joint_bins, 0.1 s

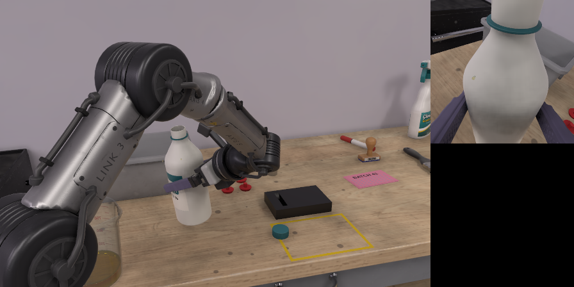R joints 48 18 25 88 71 68 46, 465 -204 135, 71 52 -47, 64 -76 13, 77. Camera -249 -156 487, 92 -15 -36, -18 -98 -5

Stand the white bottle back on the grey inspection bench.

129 134 127 124 125 131 134 210
